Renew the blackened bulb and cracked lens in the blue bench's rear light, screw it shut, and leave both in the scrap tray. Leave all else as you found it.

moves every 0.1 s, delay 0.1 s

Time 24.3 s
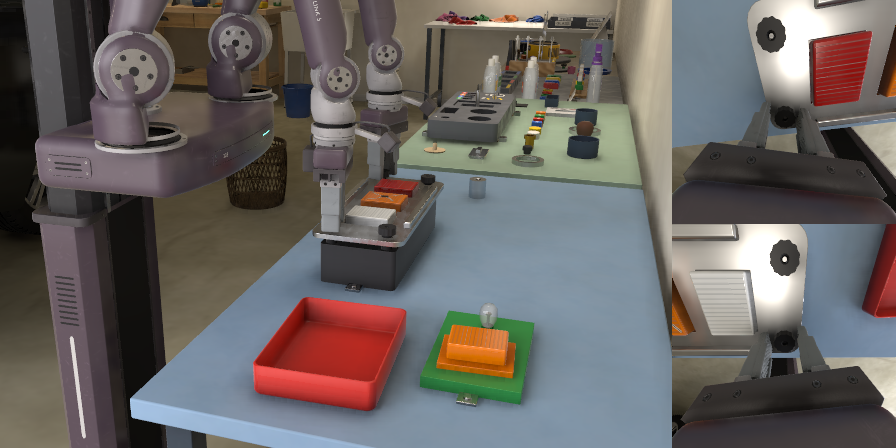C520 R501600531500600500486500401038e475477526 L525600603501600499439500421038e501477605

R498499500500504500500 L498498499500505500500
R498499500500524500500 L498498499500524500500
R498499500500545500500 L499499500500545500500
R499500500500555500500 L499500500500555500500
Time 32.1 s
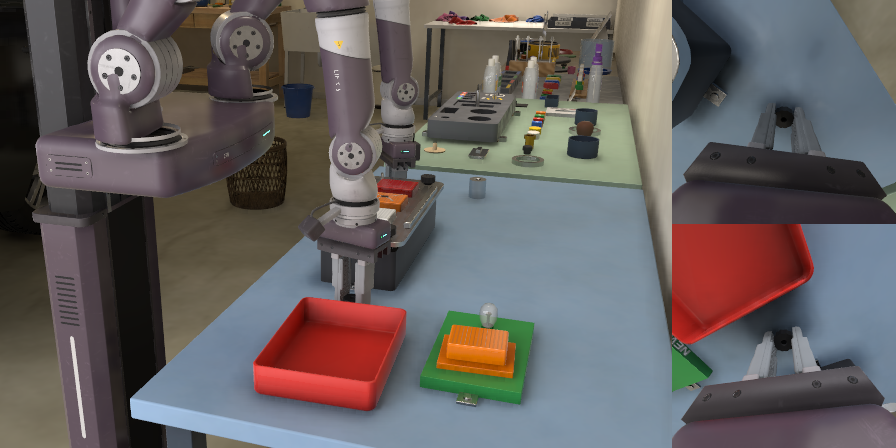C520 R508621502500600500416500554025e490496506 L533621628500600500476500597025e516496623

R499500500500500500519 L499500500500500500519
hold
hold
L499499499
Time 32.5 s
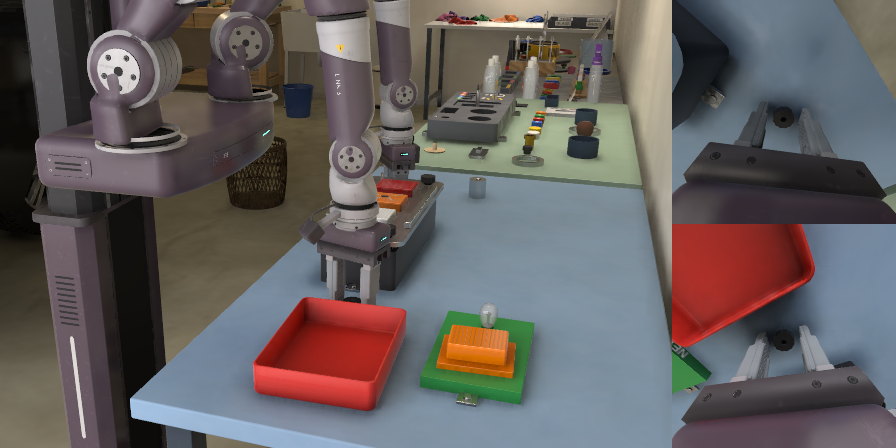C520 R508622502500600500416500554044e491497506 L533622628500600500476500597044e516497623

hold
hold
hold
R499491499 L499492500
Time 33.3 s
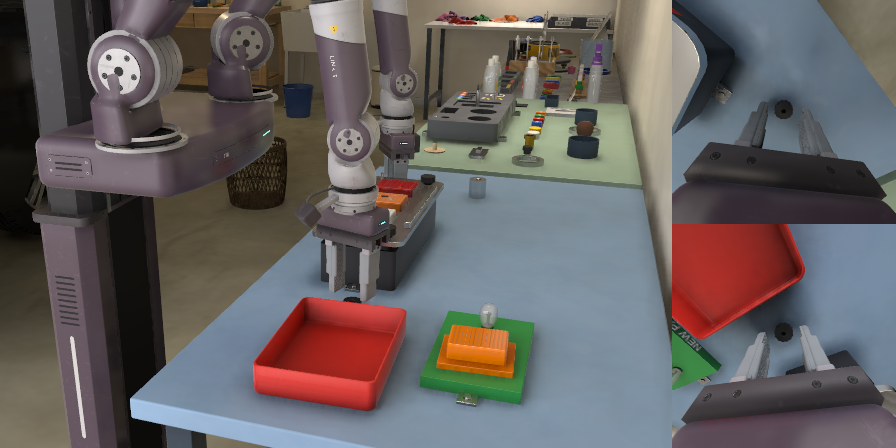C520 R508616502501600500418501558044e488492506 L533616628500600500480500598044e513492623

R501476501500547500500 L501472496499544501500
R502476503500555501500 L503472493500552500500
R502475505500557501500 L503472490500555500500
R502475506500558501500 L504473487500555500500
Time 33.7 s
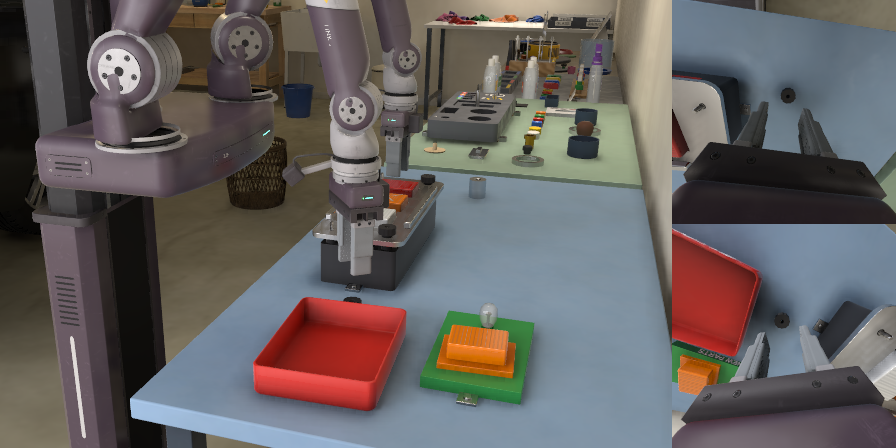C520 R508605503500600500479500598044e482484508 L534603625500600500548500588044e507483620

R504476508500558500500 L505475484499555500500
R506478510500558500500 L508479480499555500500
R508480513500558500500 L509483477499555500500
R510483516501558501500 L510487475500555500500
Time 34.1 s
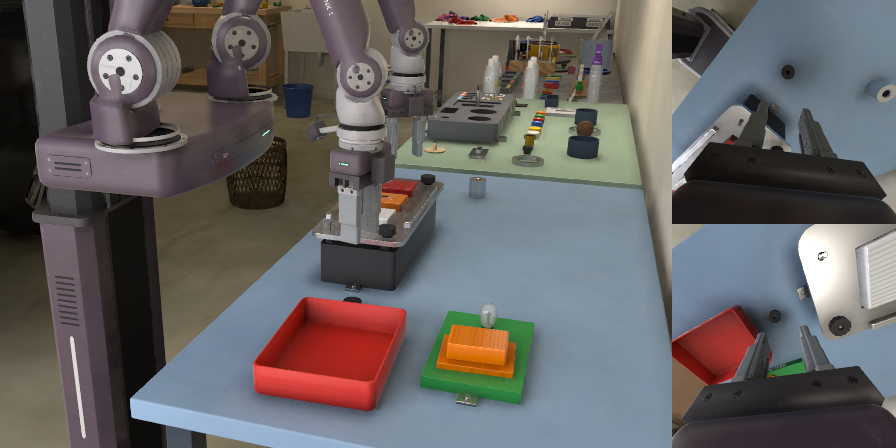C520 R511594507501600499562500579044e477477511 L537593618500600500597500523044e502476614

R510487518501558501500 L509491473500555500500
R511491519500558500500 L510494472499555500500
R512494520500558500500 L510496472499555500500
R513499521500558500500 L510500473499554500500
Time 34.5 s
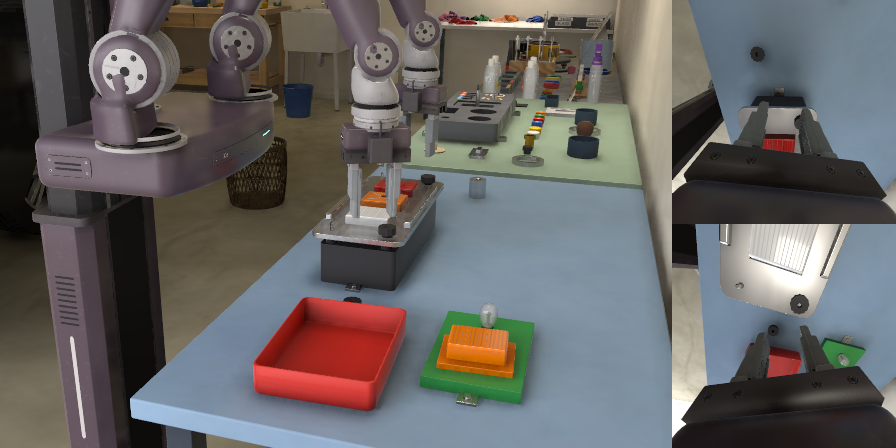C520 R516589515500600500600500503044e475475516 L542589606500600501582501443044e501475607

R512503520500555500500 L509504475499549500500
R509509514500543500500 L507510482499536500500
R505514508500529500500 L504514489499522499500
R501519504500515499500 L501518494499510499500
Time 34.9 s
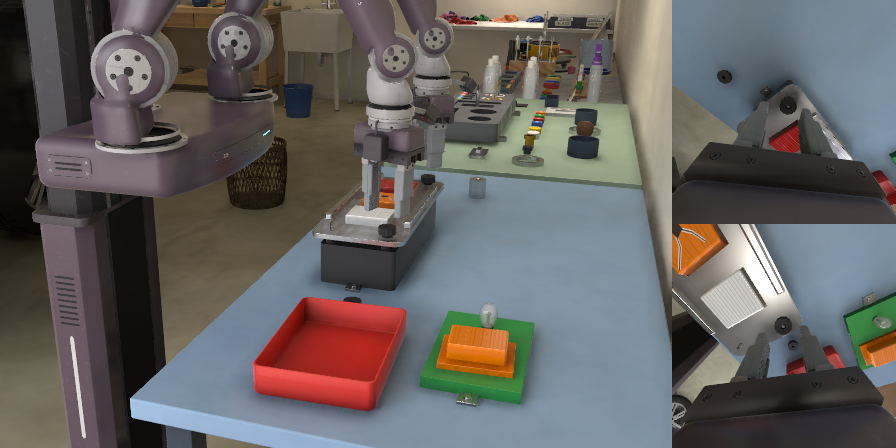C520 R521592522499600500577500436044e479478520 L545592596499600501532501405044e505478602

R500520501 L499520498
R499515500 L499515500
R499509500 L499508500
R499504500 L499503500
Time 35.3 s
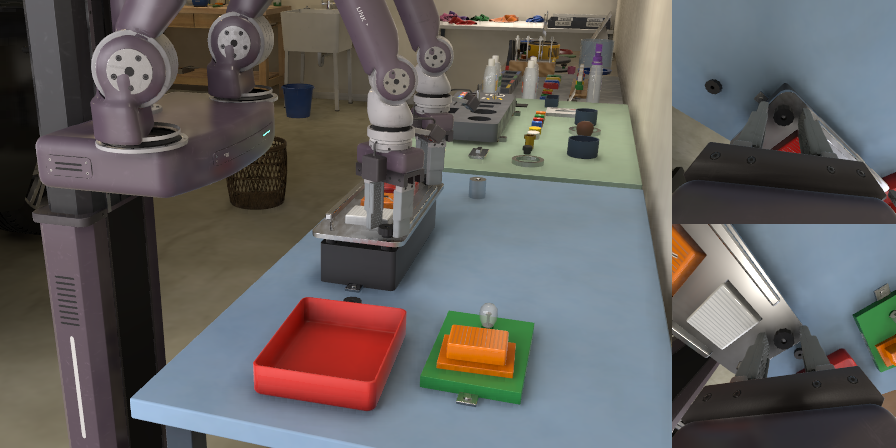C520 R522600523500600500571500430044e484483521 L546600595500600500527500404044e509483600

R498501499500500500460 L499500500500500500460
R498499499500500500460 L499499500500500500460
R499499500500500500474 L499499500500500500462
hold
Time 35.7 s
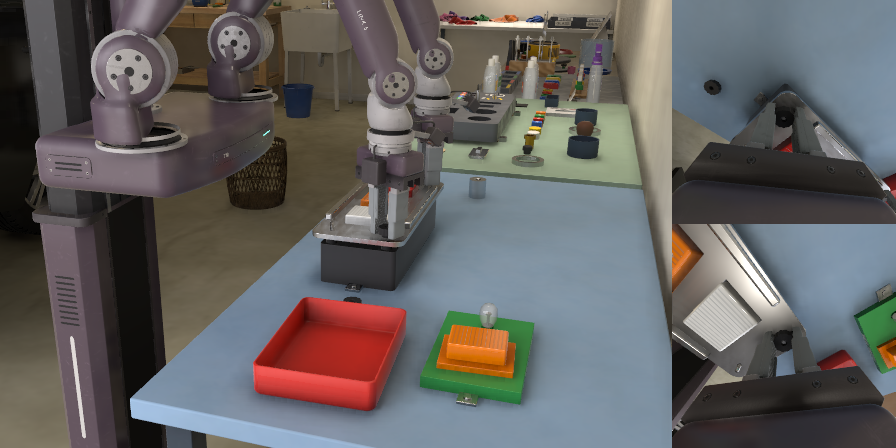C520 R522601523500600500571500430025e485483521 L546600596500600500527500404026e510483600

hold
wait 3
R499499500501476500500 L499499500500475500500
R499499500501451500500 L499499500500450500500
R499499499501442500500 L499499500501442500500
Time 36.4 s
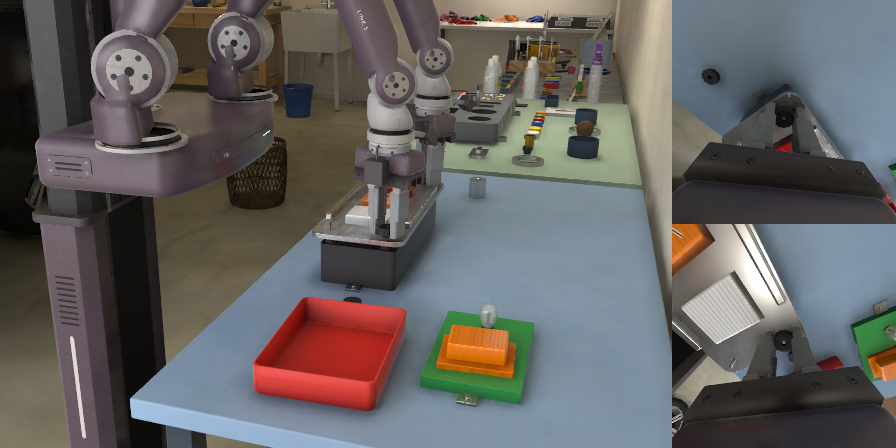C520 R522601523500600500586500450025e485483521 L546600596500600500550500414026e510483600

R499499499501441500500 L499499500501441500500
R499499499501441500500 L499499500501441500500
R499499499501441500500 L499499500501441500500
R499499499500441500500 L499499500501442500500
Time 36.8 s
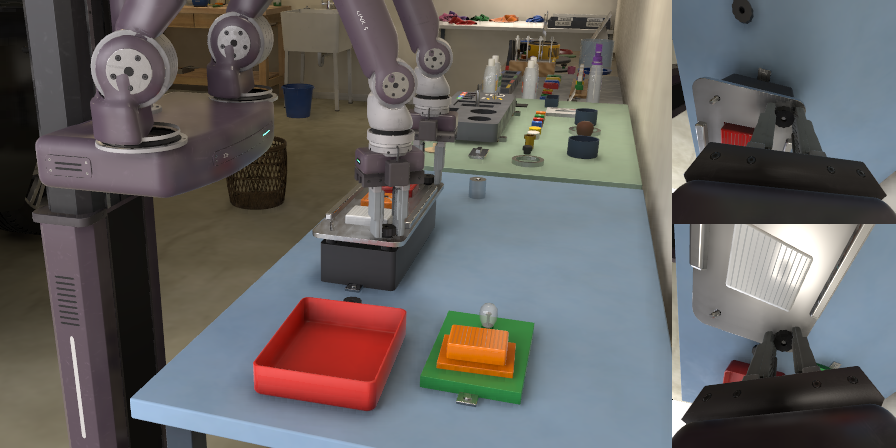C520 R522601523500600500593500536025e485484521 L546600596500600499599500485026e510483601

R499499499500441499500 L500499500501442500500
R499499499500441499500 L500499500501441500500
R499499500501441499500 L500499500500441500500
R499499500501441499500 L500499500500441500500
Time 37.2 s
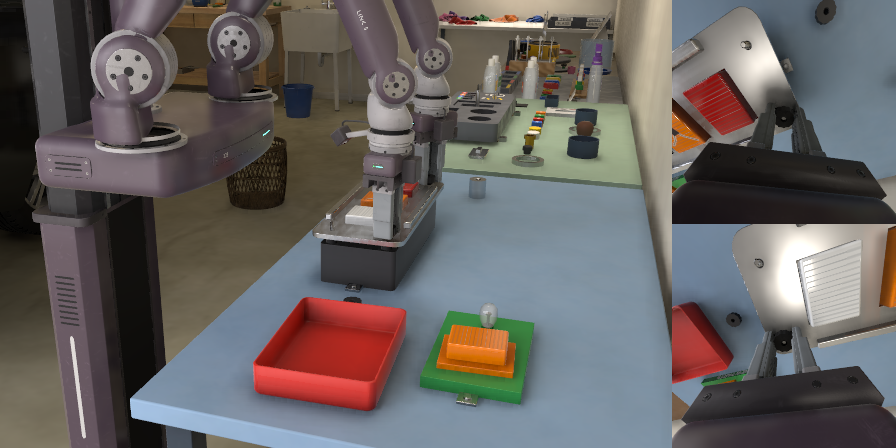C520 R522601523500600500541500591025e485484521 L545600596500600500581500558026e510483600

R499499500501442499500 L500499500500441500500
R499499500501442499500 L500499500501441500500
R499499500501441500500 L500499500501441500500
R499499500501441500500 L500499500501441500500
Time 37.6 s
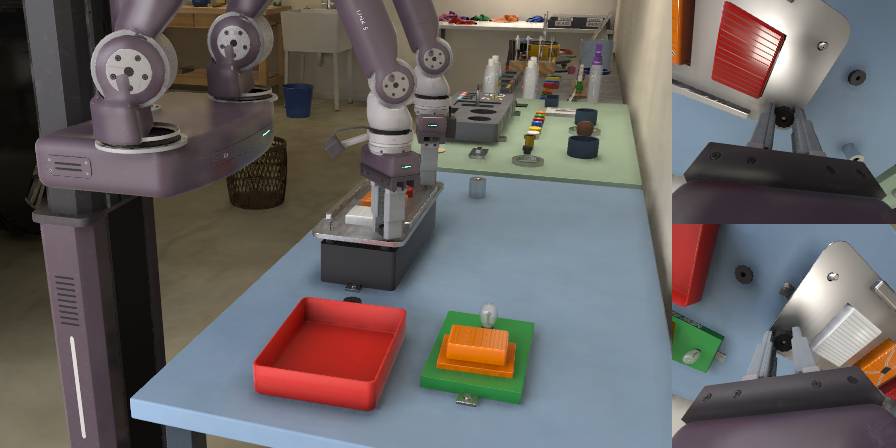C520 R522601523500600500446500584025e484484521 L545600595500600500495500600026e510483600

R499499500501441500500 L500499500501441500500
R499499500501441500500 L500499501501441500500
R499499500501441500500 L500499501501441500500
R499499500501441500500 L500499501501441501500
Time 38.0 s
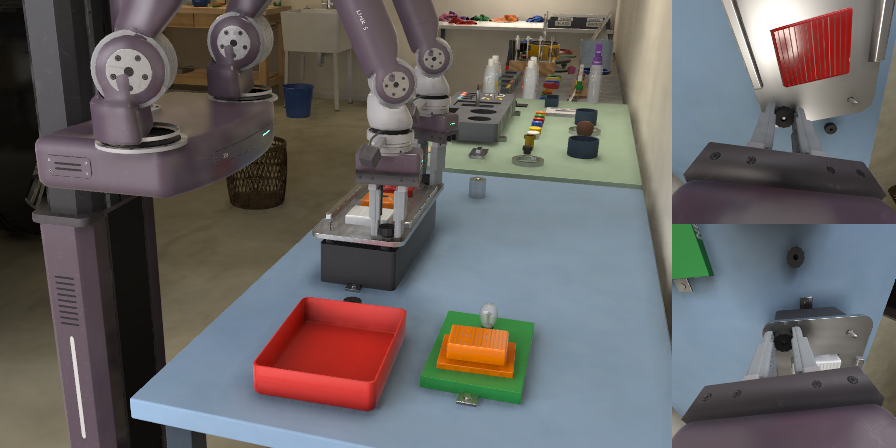C520 R522601523500600499402500522025e484484521 L545600595500600499426501567026e510483600

R499499500501442500500 L500499501501442501500
R499499500501442500500 L500499501501441500500
R499499500501445500500 L500499501501445500500
R498499500501465500500 L500499501500466500500
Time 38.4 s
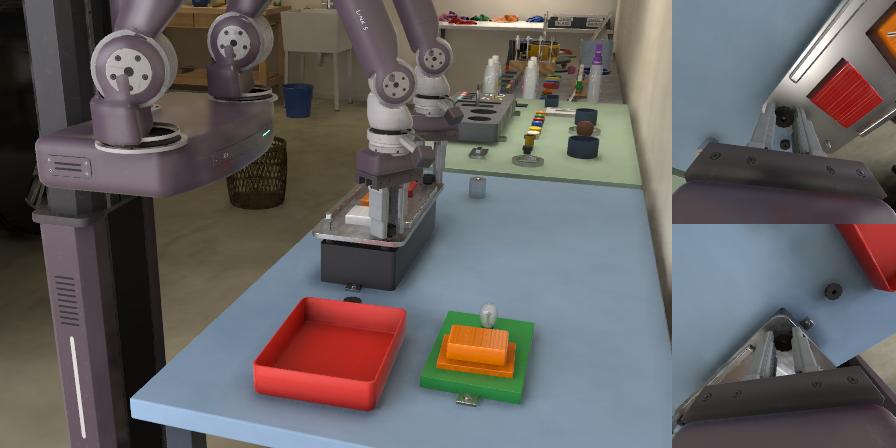C520 R522600523500600500421500438025e484484521 L546600595500600500401500485026e510483600

R498499500501488500513 L499499501500488500512
hold
hold
R499499500500500500500
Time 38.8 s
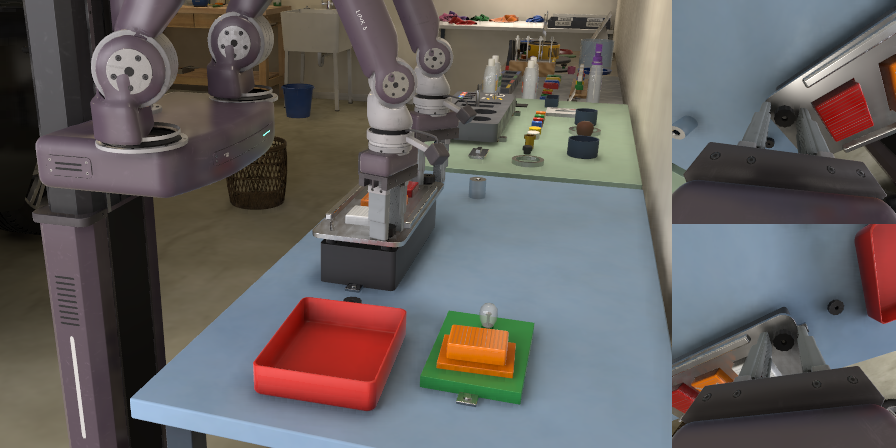C520 R521600523500600500444500417038e484484521 L546600596500600500410500456038e510483601

R499499500500504500500 L499499499500504500500
R500499500500524500500 L499499499500524500500
R500499499500545500500 L499499500500545500500
R499499499499555500500 L499499500500555500500
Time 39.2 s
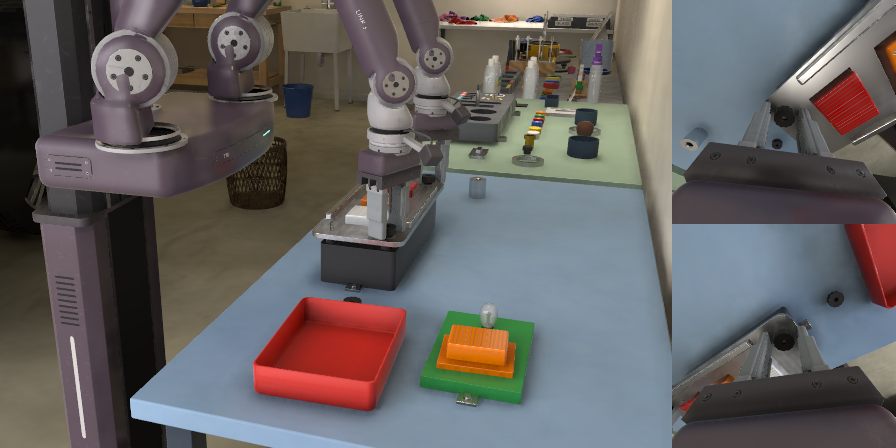C520 R522600523500600500425500433038e484484521 L546600596500600500402500479038e510483600

R498499500499556500500 L499499500500556500500
R499499500500556500500 L499499500499556500500
R499500500500557500500 L499499500499557500500
R499500500500557501500 L499499500500557500500
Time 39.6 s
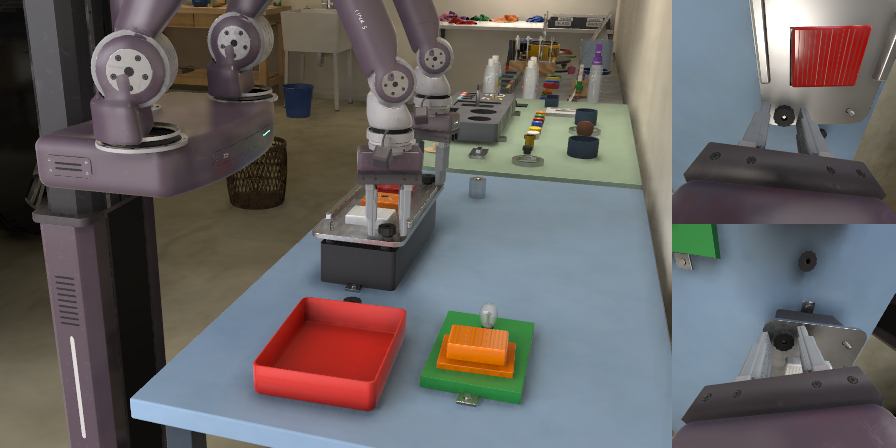C520 R522600523501600500401501512038e484483521 L546600596500600500420500560038e510483601

R499499500500556501500 L499499499500557500500
R499499499500556500500 L499499499499556500500
R499499500499557500500 L499499500499556500500
R499499500500557500500 L499499500500557500500
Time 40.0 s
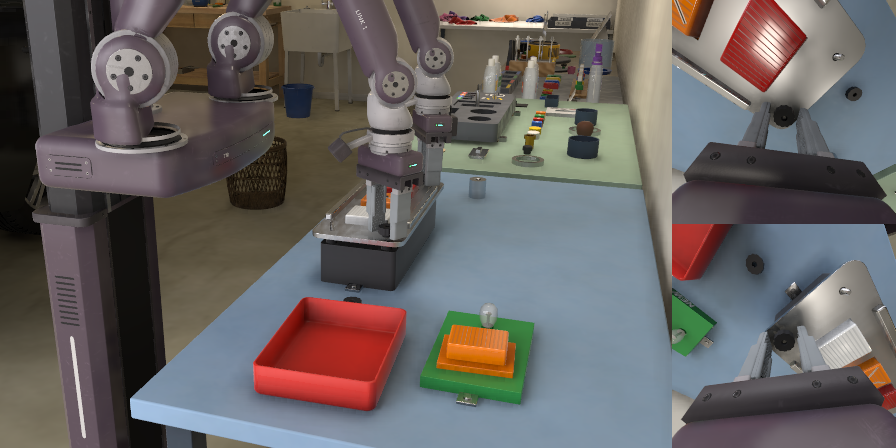C520 R522600523500600500444500583038e484484521 L546600596500600499493501600038e510483600

R499499500500556500500 L499499500500557499500
R498500499500556501500 L499499500500556500500
R499500500500557501500 L499499500500556500500
R499499500500557500500 L499500500500557500500
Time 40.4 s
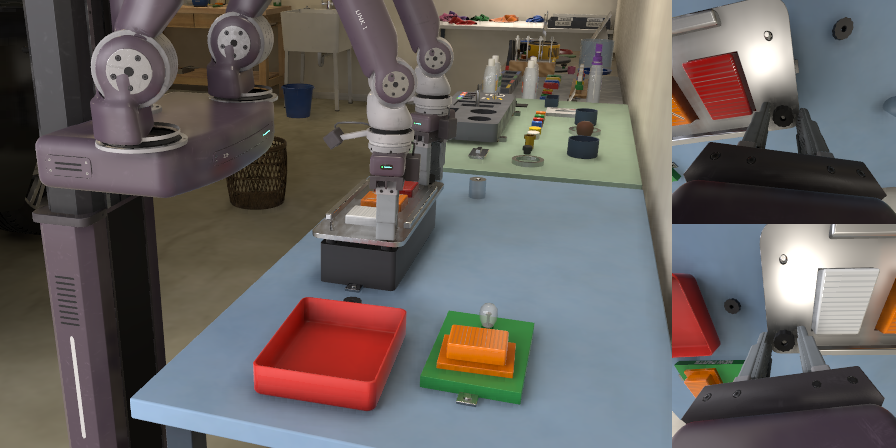C520 R521600523500600500526500597038e484484521 L546600596500600500571500571038e509483600

R499499500500556500500 L499499500499557500500
R499499500500556500500 L499499500499556500500
R499499500499557500500 L499499500500556499500
R499499500499557500500 L499499499500557499500
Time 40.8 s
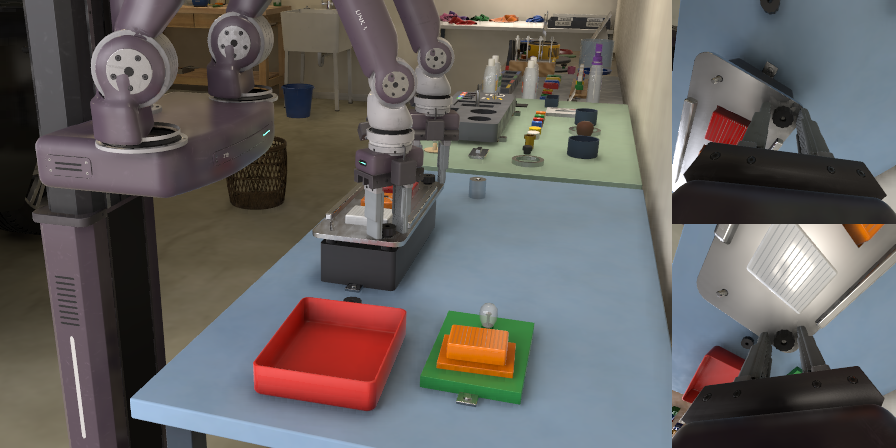C520 R522600523500600500590500543038e484484521 L546600596500600500600500493038e510484601

R499499500500556500500 L499499499500557500500
R499499499500556500500 L499499500500556500500
R499500499500553500500 L499499500499552500500
R499500500500533500500 L499499500499533500500
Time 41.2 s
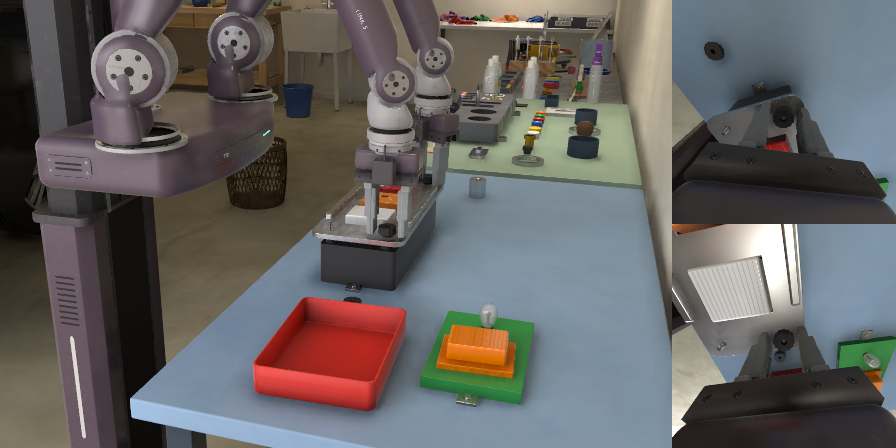C520 R522600523500600500592500461038e484484521 L546600596500600500561500420038e509484600

R499499500500511500462 L499499500500512500462
hold
hold
hold
R499499500500496500500 L498499500500495499500
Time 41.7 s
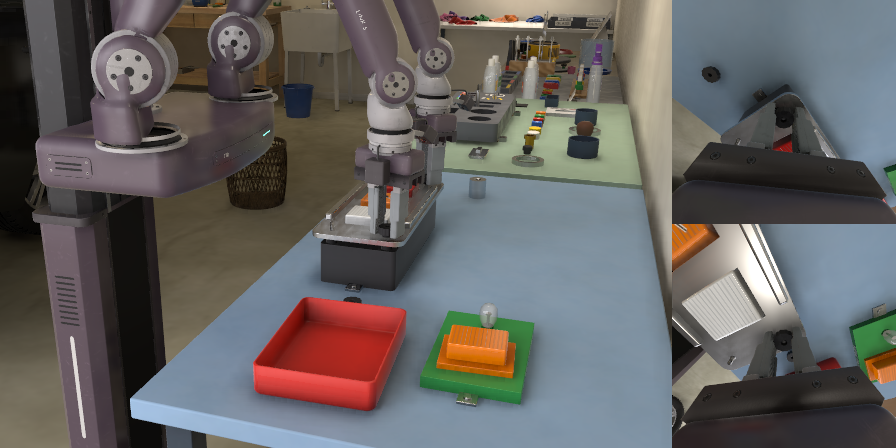C520 R522600523500600500583500444025e484484521 L546600596499600500544500410026e509484601

R499499500500476500500 L498499500500476500500
R499499500500455500500 L498499500500455500500
R499499500500446499500 L498499499500445500500
R499499500501444499500 L499499499501444500500
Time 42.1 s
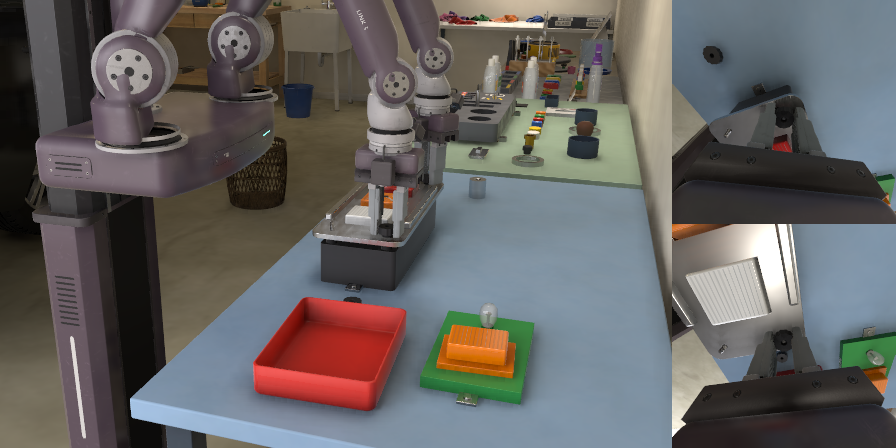C520 R522600523500600500597500476025e484484521 L546600596500600500572500431026e509483601

R499499500501443500500 L499499499501444500500
R499499500501443500500 L499499499500443500500
R499499500501444500500 L499499499500443500500
R499499500501444500500 L500499499500444500500
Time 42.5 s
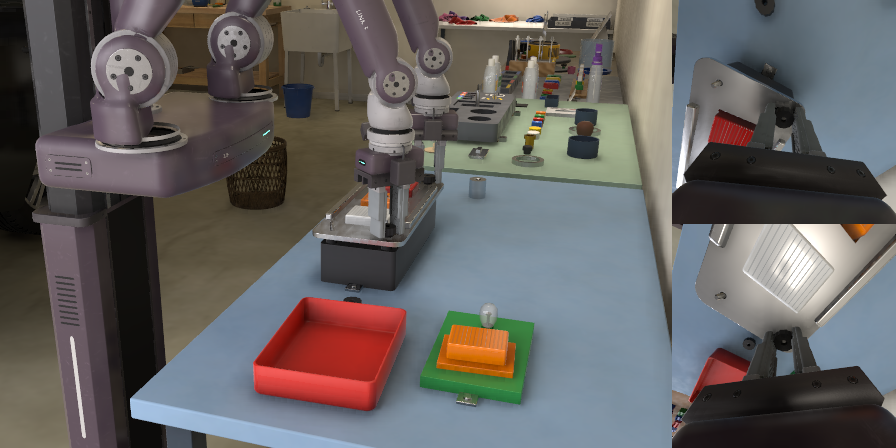C520 R522600523500600500582500558025e484484521 L546600596500600500600500509026e509483601

R499499500501444500500 L500499499500443500500
R499499500501443500500 L500499499500443500500
R499499500501443500500 L501499499500444500500
R499499500501444500500 L501499500500443500500
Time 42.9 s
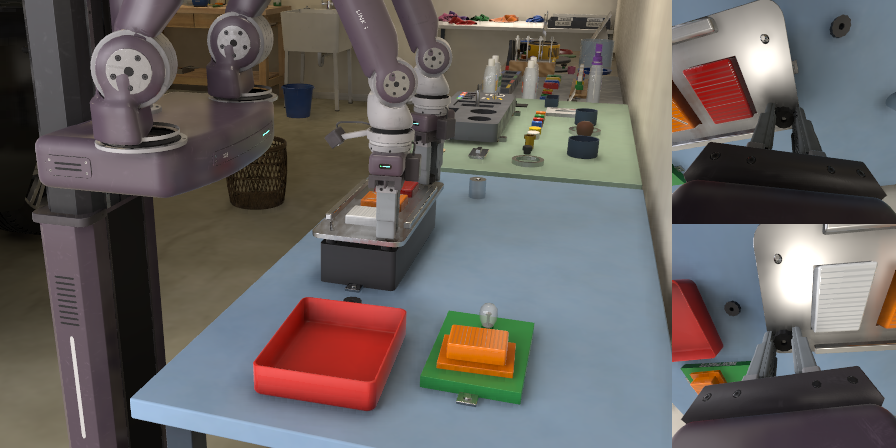C520 R522600523500600499521501598025e484484521 L545600596500600500567500575026e509483601

R499499500501444500500 L501499500501443500500
R498499500501443500500 L501499500501444500500
R498499500501443500500 L501499500501444500500
R498499500501443500500 L501499501501443500500
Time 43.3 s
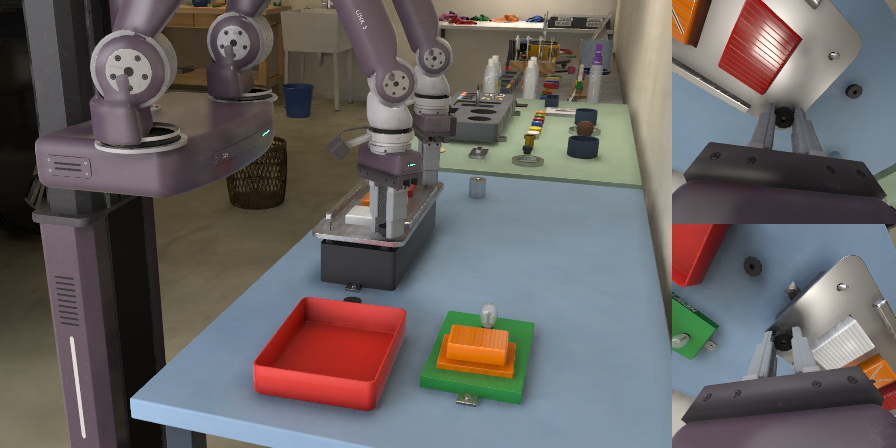C520 R522600523501600499440501580025e484484521 L545600595499600500488500599026e509483600

R499499500501443500500 L501499501501443500500
R499499500501444501500 L501499501501443500500
R499499500501444501500 L501499501501444500500
R499499499501444500500 L500499501501444500500
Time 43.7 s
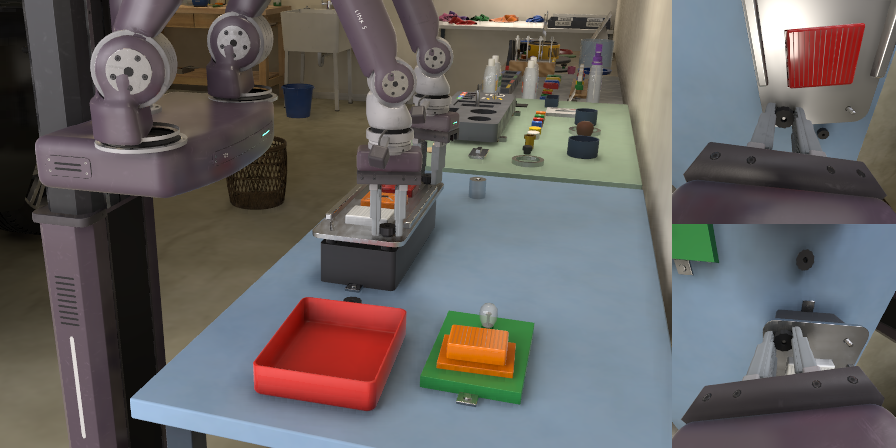C520 R522600523501600499400501506025e484484521 L545600595500600499417500555026e509483601

R499499499501443500500 L500499502501443500500
R499499500500447500500 L500499502501447500500
R499499500500467500500 L499499502501467500500
R499499500500488500513 L499499502501489500512
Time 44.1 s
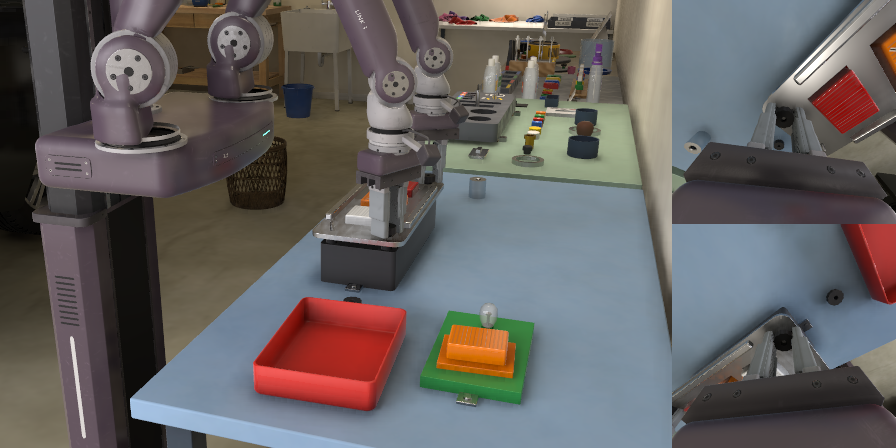C520 R522600523500600500436500423025e484484521 L546600595500600499406500465026e509483601

hold
hold
L499499500500500500500
hold
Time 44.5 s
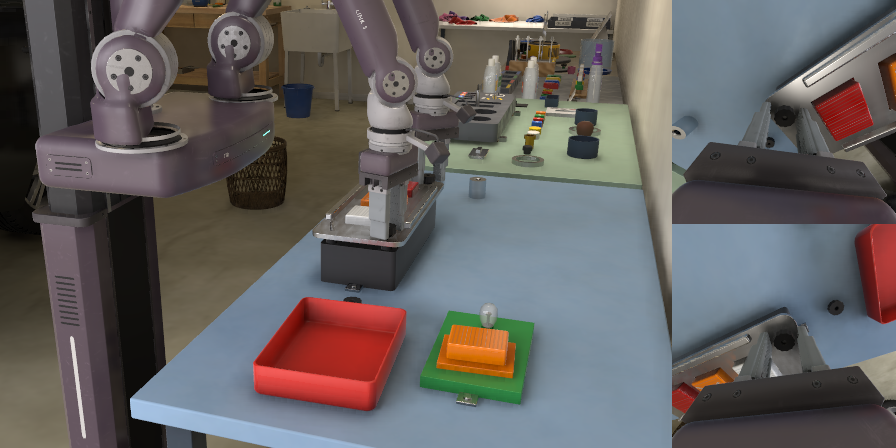C520 R522600523500600500444500417038e484484521 L546600596500600500410500456038e509483601

hold
hold
Re499500500 Le505498499
hold
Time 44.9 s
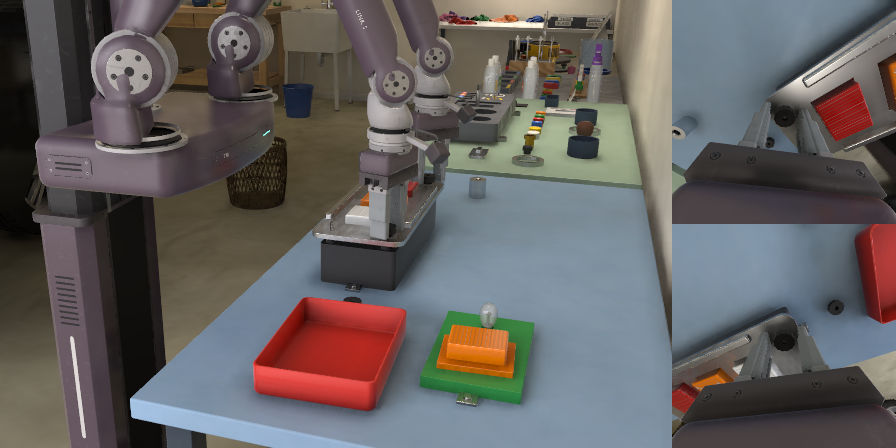C520 R522600523500600500444500417038e484484521 L546600596500600500410500456038e509483601

hold
hold
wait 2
R499499499500524500500 L499499500500524500500
R499499499500549500500 L499499500500548500500
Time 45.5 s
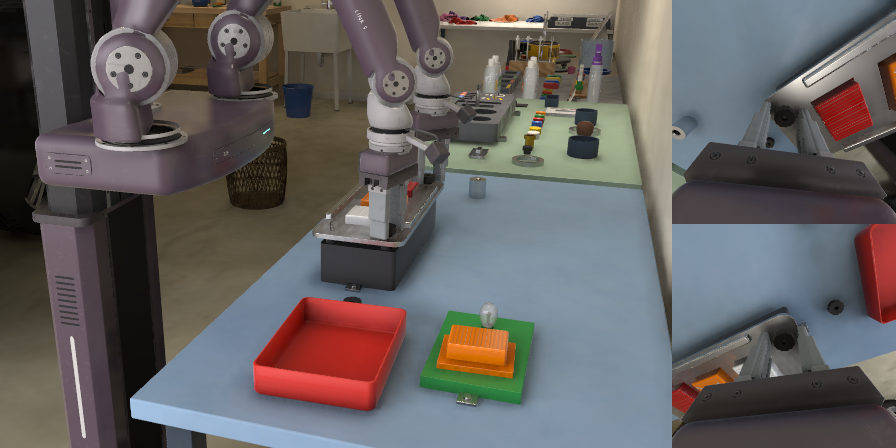C520 R522600523500600500444500417038e483484521 L546600596500600500410500456038e510483600

R499499500500557500500 L499499499500557500500
R499499500500557500500 L499499499499558500500
R499500500500558501500 L499499500499558500500
R499500500500558501500 L499499500500557499500
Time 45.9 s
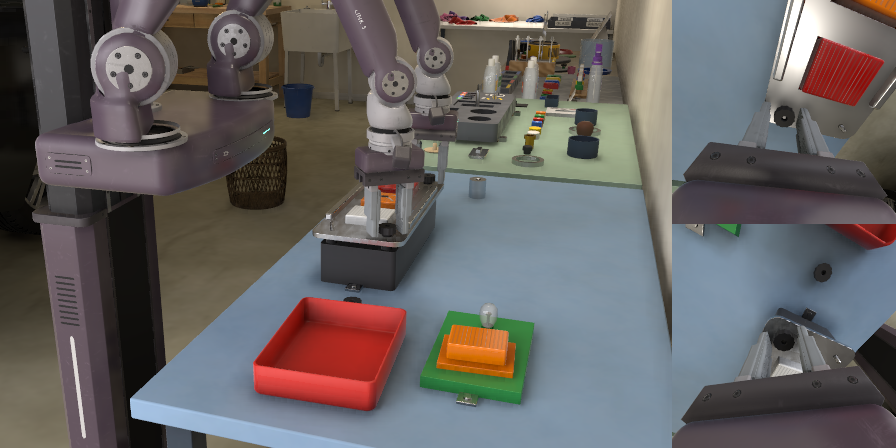C520 R522600523501600500402501481038e483484521 L546600595500600500406500533038e510483600

R499499500499557500500 L499499500500557499500
R499499500499557500500 L499500500500558500500
R499499500500558500500 L499500500500558501500
R499499499500558500500 L499499500500558500500
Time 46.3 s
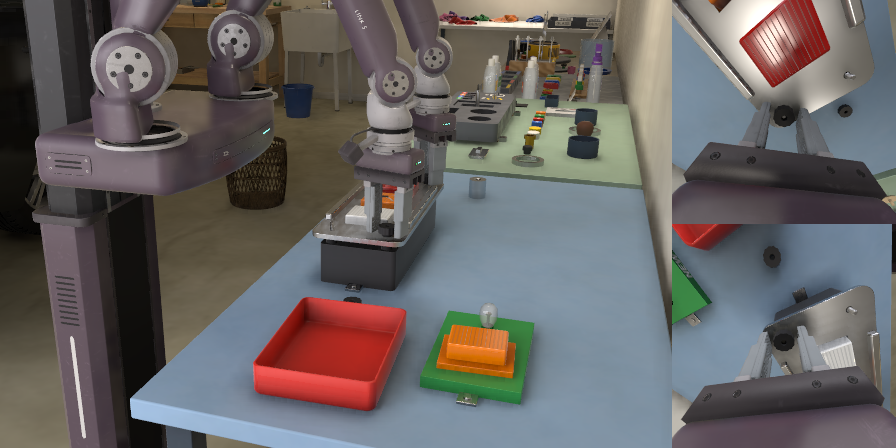C520 R522600523500600500422501563038e483484521 L546600596500600500465500594038e510483600

R499499499500558501500 L499499500499558500500
R499499500500557501500 L498499500499557500500
R499499500500557500500 L499499500500557500500
R499499500500558500500 L499499500500558500500
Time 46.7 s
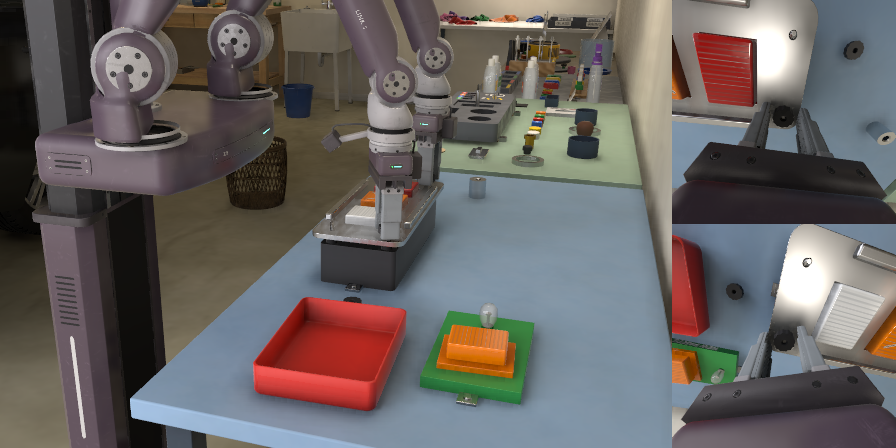C520 R522600523500600500499500600038e484484521 L546600596500600499549501587038e510483601

R499499500500558500500 L499499499500558500500
R499500500500558500500 L499499499500557499500
R499500500500557500500 L499499500499557499500
R498499499499557501500 L499499500499558500500
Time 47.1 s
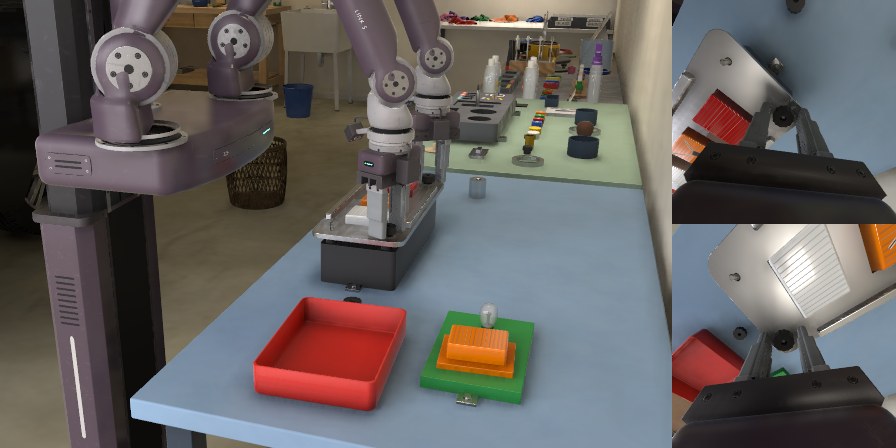C520 R522600523500600500576499565038e484484521 L546600596500600500598500519038e510483600

R499499500499558501500 L499499500500558500500
R499499500500558500500 L499499500500558499500
R499499500500557500500 L499499500500557499500
R499499499500555500500 L499499500500554500500
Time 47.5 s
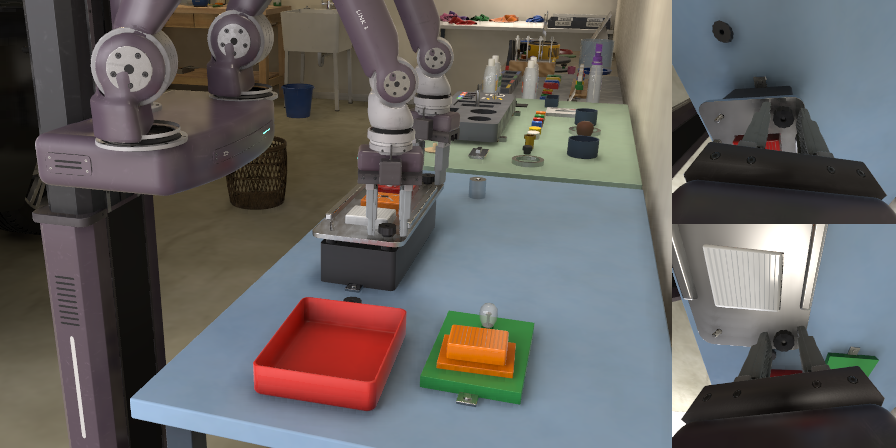C520 R522600523500600500599500483038e484484521 L546600596500600500577500436038e510483600

R499499500499541500500 L499499500500541500500
R499499500499526500500 L499499500500526500500
R499499500500519500500 L499499500500519500500
R499500500500517500500 L499499499499517500500
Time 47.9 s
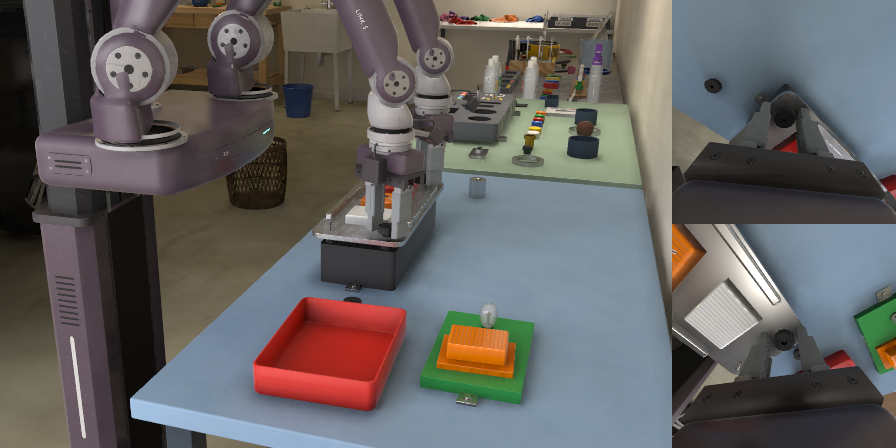C520 R522600523500600500570500429038e484484521 L546600596500600500525500403038e510483600

R499500499500517500500 L499499499500517500500
R499499500500517499500 L499499499501517499500
R499499500500513499500 L499499499502513499500
R499499500500506500500
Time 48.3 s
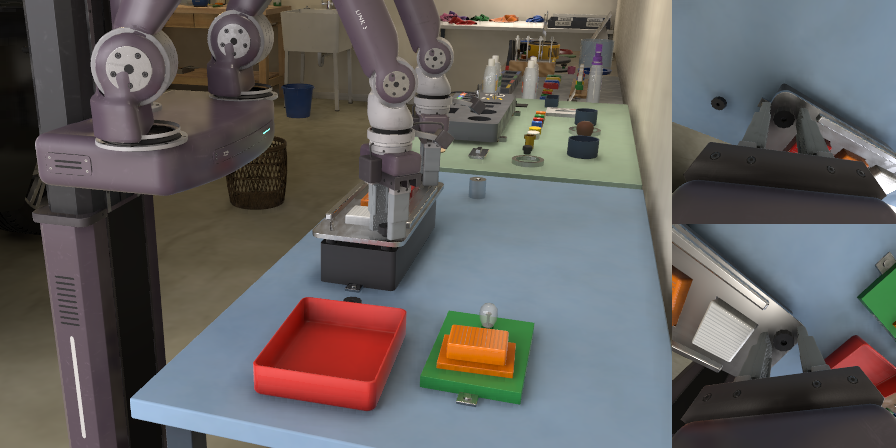C520 R522600523500600500549500413038e484484521 L546600595500600501499501400038e510483600

R499499499500501500462 L499499500500501500462
hold
R499499500500500500500
hold
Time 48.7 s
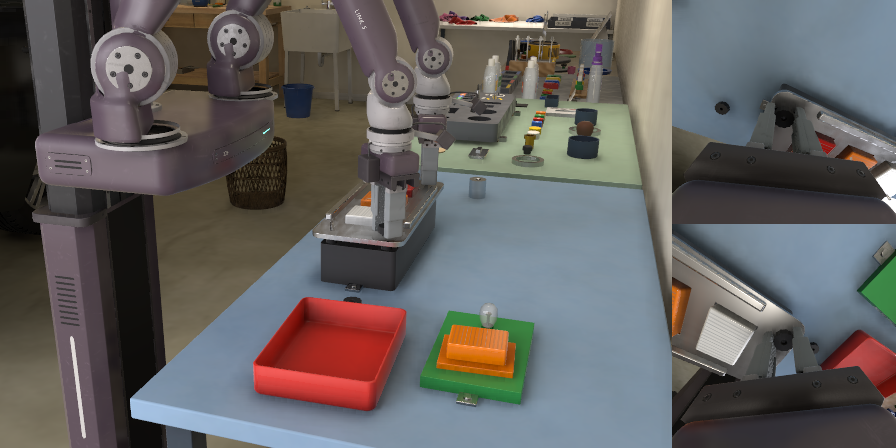C520 R522600523500600500544500410027e484484521 L546600596500600501493502400027e510483600

R499499500500487500500 L499499500499487500500
R499499500500464500500 L499499500498464500500
R499499500500448500500 L499499500498448500500
R499499500500443500500 L499499500499443500500
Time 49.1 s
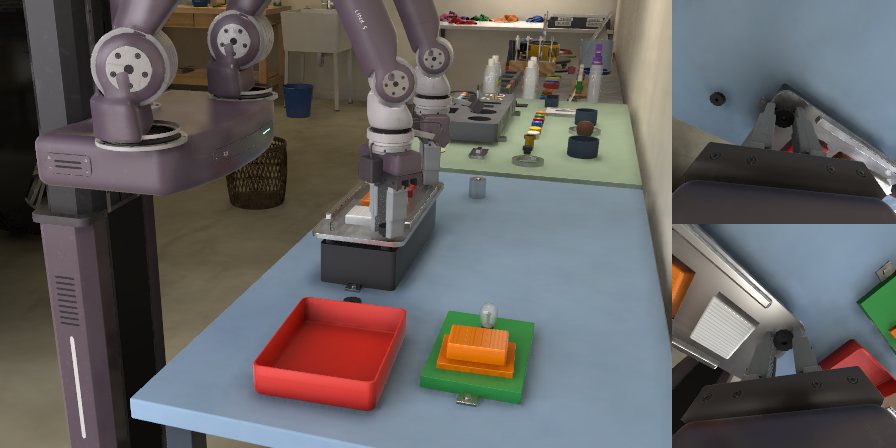C520 R522600523500600500565500424026e484484521 L546600596500600501519501402026e510483600

R499499500501442499500 L499499500500443500500
R499499500501442499500 L499499500500443500500
R499499500500442499500 L499499500500442500500
R499499500500442499500 L499499500500442500500
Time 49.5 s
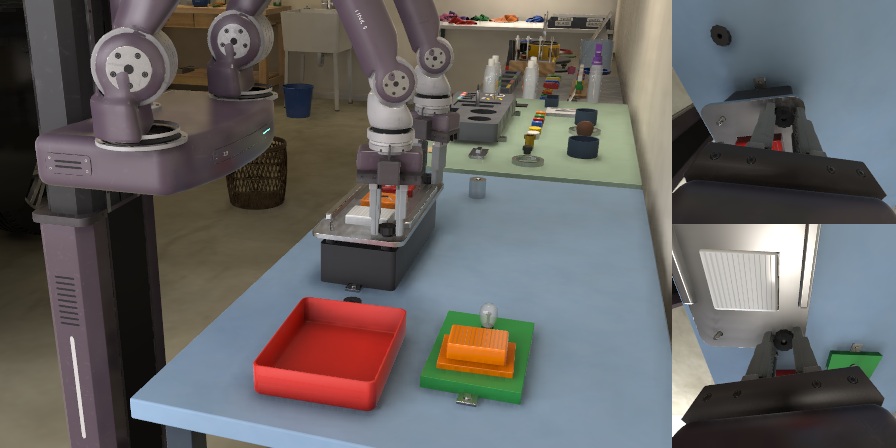C520 R522600523500600500599500489026e484484521 L546600596500600500581500441026e510483600

R499499500501443499500 L499499500501443500500
R499499500501443499500 L500499500501443500500
R499499500501442499500 L500499500501442500500
R499499500501442500500 L500499500501442500500
